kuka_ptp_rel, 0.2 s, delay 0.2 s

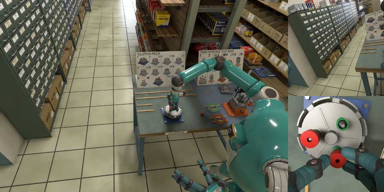R joints 104 53 -93 85 104 -77 -79, 531 -169 111, 2 -1 -100, -63 78 -2, 14, tips 0 -16 145, 12 15 146, -12 16 146. L joints -6 52 53 137 -77 53 -124, 361 335 337, 81 -58 -7, -56 -75 -36, 126, tips 0 75 145, 12 -74 147, -12 -74 147. Torso joints 478. Base. Camera 445 679 1011, 23 -68 -70, -93 -36 4

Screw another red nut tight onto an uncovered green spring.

R: PTP_REL {A1 1.50, A2 0.20, A3 -2.26, A4 0.77, A5 0.88, A6 1.56, A7 22.90}
R: GRIP(0.0)
R: SET_thumb({thumb_x 0.0, thumb_y -1.4, thumb_z 0.1})
L: PTP_REL {A1 -0.01, A2 -0.01, A3 0.10, A4 0.04, A5 0.05, A6 0.02, A7 0.01}
